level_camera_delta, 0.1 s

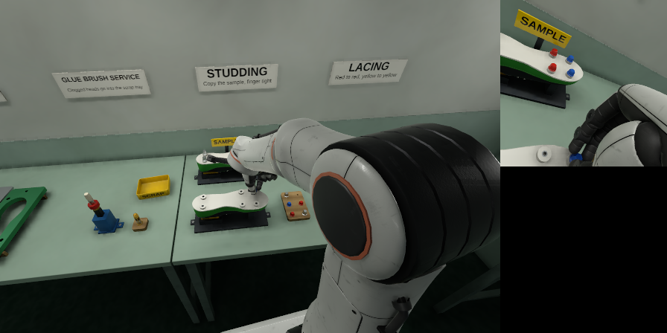R 17 616 576, -1 100 0, 33 0 94, 5, tips 22 52 176, 34 78 177, 9 78 178, -14 61 79, -31 59 72. Base. Camera 761, 0 67 75, 100 0 0

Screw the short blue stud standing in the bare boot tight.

R499500501500540499495t501508498i499496499m500494497r500500500l501499500 B500500500
